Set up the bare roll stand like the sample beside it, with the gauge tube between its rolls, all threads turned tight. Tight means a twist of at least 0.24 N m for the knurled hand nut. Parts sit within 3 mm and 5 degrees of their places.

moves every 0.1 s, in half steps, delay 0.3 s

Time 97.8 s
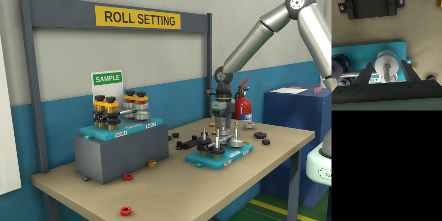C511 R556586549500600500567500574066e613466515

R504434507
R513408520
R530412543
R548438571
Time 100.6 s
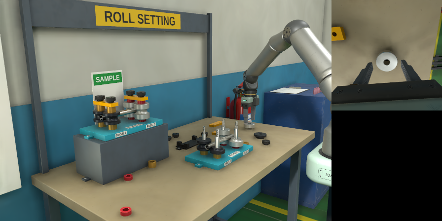C511 R605597626500600500567500574069e629488555

R500508500
hold
R500500500500500500460
R500500500500500500460
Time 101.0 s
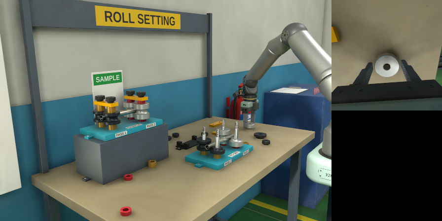C511 R605601627500600500567500574069e628490557

R500500500500500500460
R500500500500500500490
R500500500500500500490
R500500500500500500490
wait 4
R496478490
R489456476
R476438447
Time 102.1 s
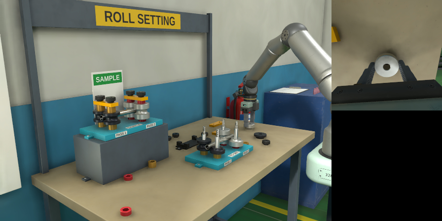C511 R605601626500600500567500574057e628490557

R463432419
R454434401
R452442395
R451450394e500448422
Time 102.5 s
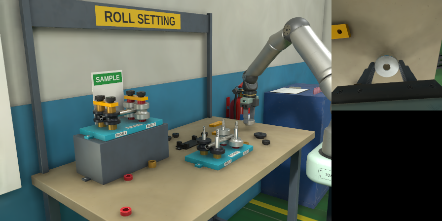C511 R602593620500600500567500574057e628483550

R450452392e503454422
R449454390e504460421
R450456387
R451458389
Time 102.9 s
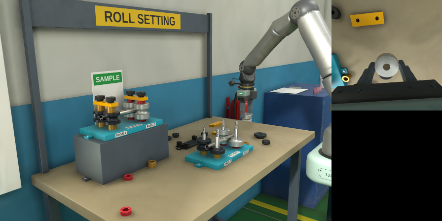C511 R592581598500600500567500574057e627470532

R449460390
R448464389
R448468389
R453474397
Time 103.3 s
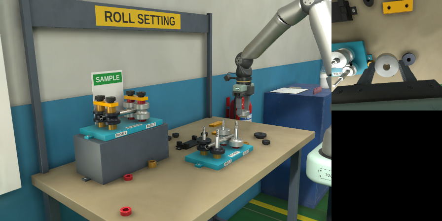C511 R582571573500600500567500574057e628462515

R459484410
R470500434
R481512460
R492508484
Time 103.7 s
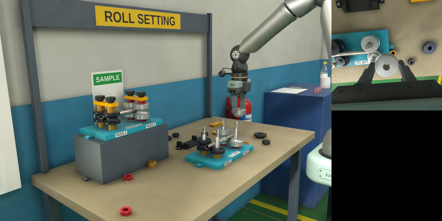C511 R570565547500600500567500574057e631457500

R497500495
hold
hold
R501508502
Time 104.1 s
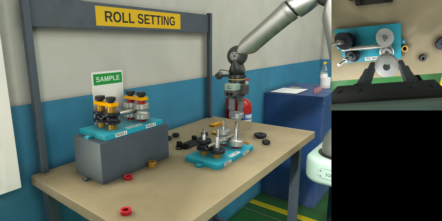C511 R567566539500600500567500574057e630457499

R503518501
R502526499
R500528500
R500528500
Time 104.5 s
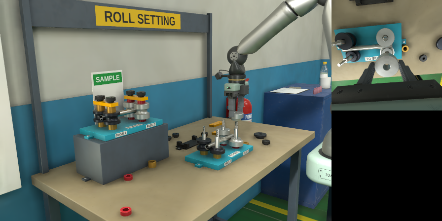C511 R567568539500600500567500574057e630458500

R500526500
R500526500
R500528500e490506521
R500534500
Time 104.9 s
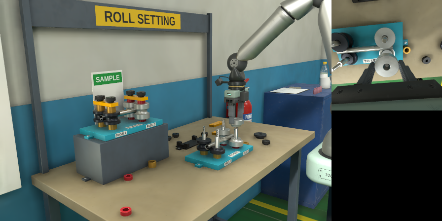C511 R567575539500600500567500574057e626459503

R500536500
R499528498
R500518500
R500508500
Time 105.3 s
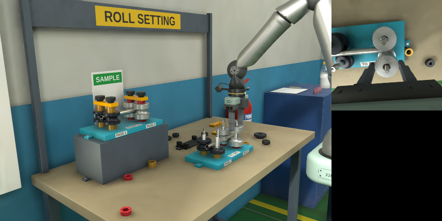C511 R567581539500600500567500574057e624460506

hold
hold
R500500500500500500510
R500500500500500500509
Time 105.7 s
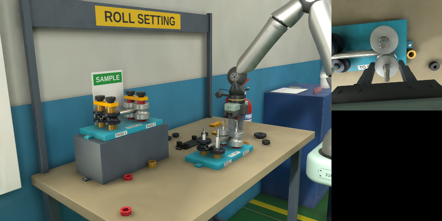C511 R567586539500600500567500574057e621461509

hold
hold
R500486500
R500462500
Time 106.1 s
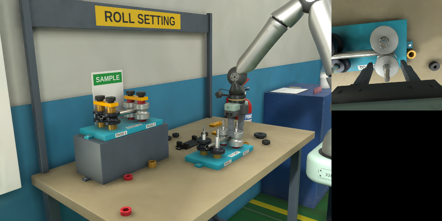C511 R567586539500600500567500574066e621461509

R506432506
R512406516
R531410534
R551442558
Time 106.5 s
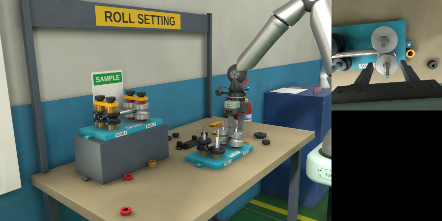C511 R567582539500600500567500574066e623460507

R566482577
R574518586
R578542588499500498503
R575556585
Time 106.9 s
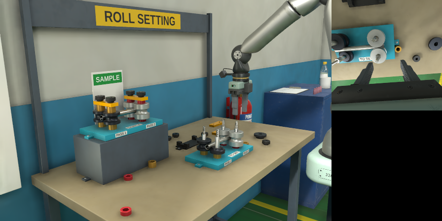C511 R575564549499600500567500574066e634457500

R570562581502500499500e495518567
R568568577
R562572572
R553572561
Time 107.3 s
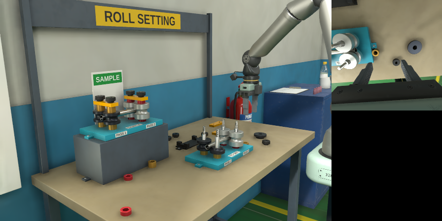C511 R591574568500600499567501574069e632460512

R541562545
R523548525
R510530512
R503512505
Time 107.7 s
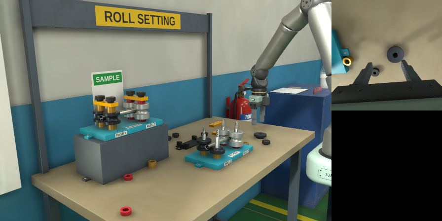C511 R603588582500600499567500574069e631465525

hold
hold
hold
hold
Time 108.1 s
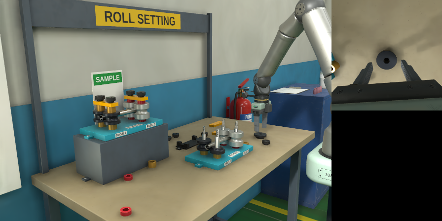C511 R606595585500600500567500574069e630468531

R497520499
R497538499
R498538501
R500528500
R502516499
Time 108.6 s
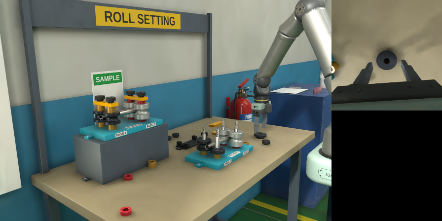C511 R606597585500600500567500574069e629469532

hold
hold
R500500500500500500460
R500500500500500500460
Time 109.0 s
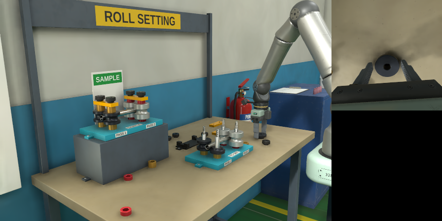C511 R606603585500600500567500574069e627472536

R500500500500500500460
R500500500500500500490
R500500500500500500490
R500500500500500500490
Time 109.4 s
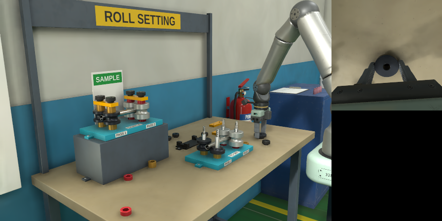C511 R606603585500600500567500574057e627472536

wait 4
R496476498
R492450491
R476428473
R458418453
R443420437
R435430428
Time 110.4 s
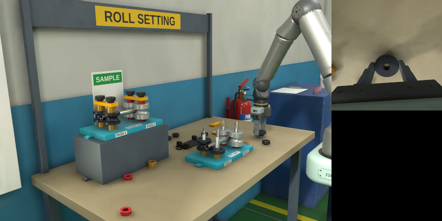C511 R605596584500600500567500574057e629467528

R429440422
R427446419
R426452417
R426456417
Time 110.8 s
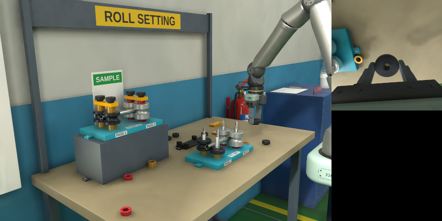C511 R594581571500600500567500574057e629461515

R425460415
R424464414
R421468413
R421472413e490500492
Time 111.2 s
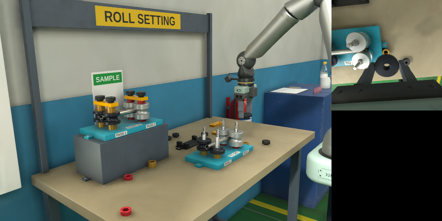C511 R576569550501600500567499574057e631458501

R421478413
R425488415
R430504419
R441518433
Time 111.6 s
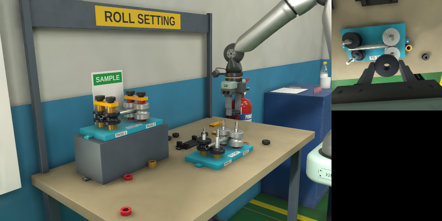C511 R561563533501600500567499574057e629457498

R461530458
R483534480
R494520494
hold
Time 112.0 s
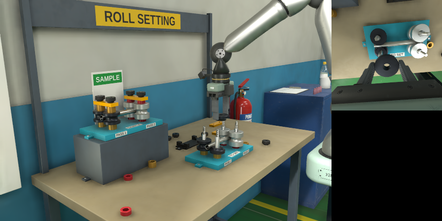C511 R545565514501600500567499574057e619460499

R501498502
hold
R500500500
R500508500
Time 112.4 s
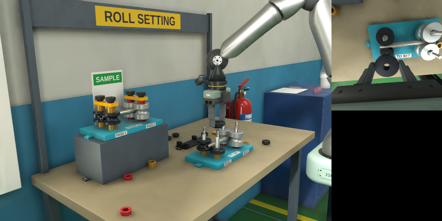C511 R543569512500600500567500574057e618460499

R501516502
R501526502
R500530500
R499530498
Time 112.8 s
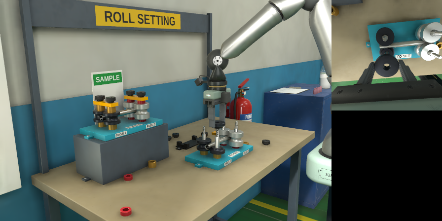C511 R543570513500600500567500574057e617461500

R500526500
R500526500
R500530500
R500534500e484512515
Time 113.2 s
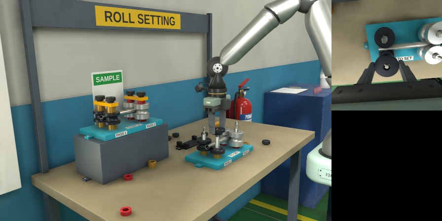C511 R543576513500600500567500574057e614462501

R500536500e480512517
R500530500e483510511
R500520500
R500508500
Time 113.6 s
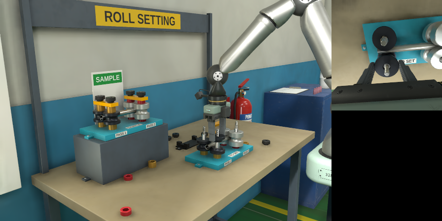C511 R543584513500600500567500574057e609465505

hold
hold
R500500500500500500510
R500500500500500500509
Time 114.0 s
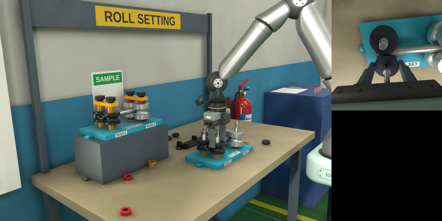C511 R543588513500600500567500574057e607466505

hold
hold
R500486500
R500462500
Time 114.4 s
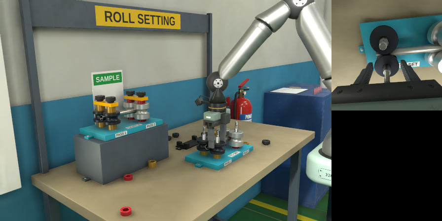C511 R543588513500600500567500574066e607466505

R499434498
R497412495500498500500
R480416477
R457440451501498502500
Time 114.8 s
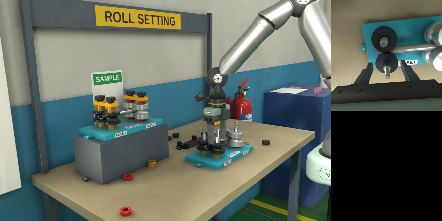C511 R543580512500600500567500574066e612463503

R434468430502498503500
R424490418502496503500
R421504413503496505500e440524495
R420514411503496505500
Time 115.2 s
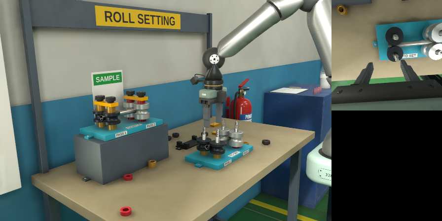C511 R535566503499600501566500575066e613462498

R421518413503496505475
R421522413503494505500
R422526415504494507500
R420528416504496507500
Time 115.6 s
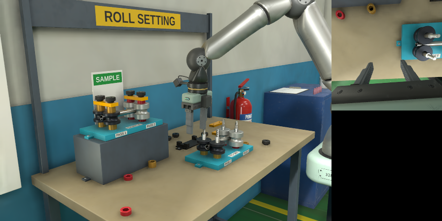C511 R517568483496600503564500577066e599468495

R420530416504496507500e430556464
R423532416504494507500
R424534418503494505500
R423536416503496505500
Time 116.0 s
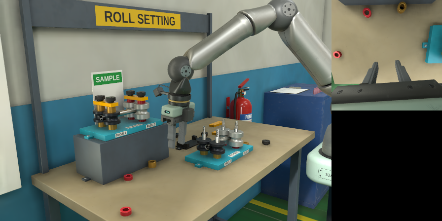C511 R500574464491599506561500579041e583479487

R422540419503496505500
R424542418503496505500
R431544425503498505500
R439544434
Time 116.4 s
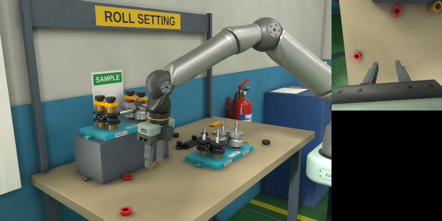C511 R483582445488599509558500582041e569496474

R453540452499498503500
R471536469
R486524485
R494510494
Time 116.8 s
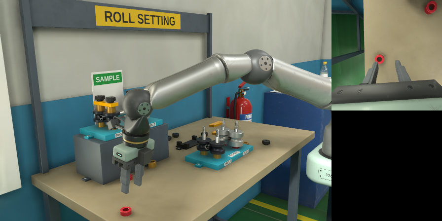C511 R470592430486599510557500582041e560519461

hold
hold
hold
R498514501
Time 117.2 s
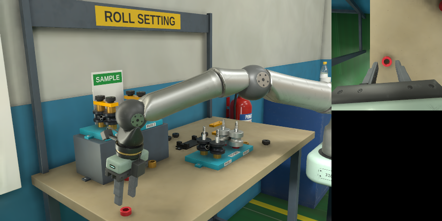C511 R468595428486598510556500583041e559524459

R498528501
R500534500
R502534499
R500526500
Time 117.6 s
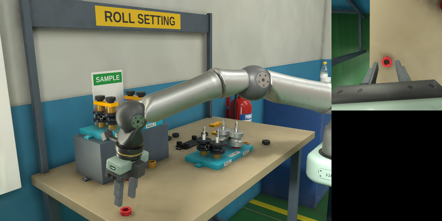C511 R468598428486598510556500583041e558526459

R500518500
R500508500
hold
hold
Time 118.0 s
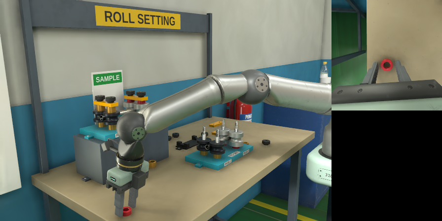C511 R468604428486598510556500583041e558528458

R500500500500502500460
hold
hold
hold
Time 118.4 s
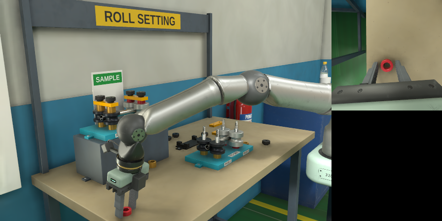C511 R468604428486598510557500582041e558528458

hold
hold
hold
hold
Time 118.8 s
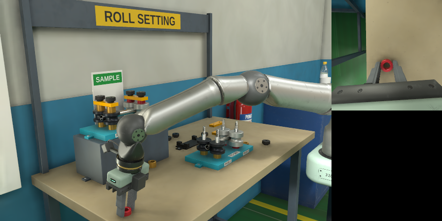C511 R468604428486598510557500582029e558528458

R508480509
R518460521e509440530
R541446545
R562446567
R575446580500502500500
R578454585501504497500
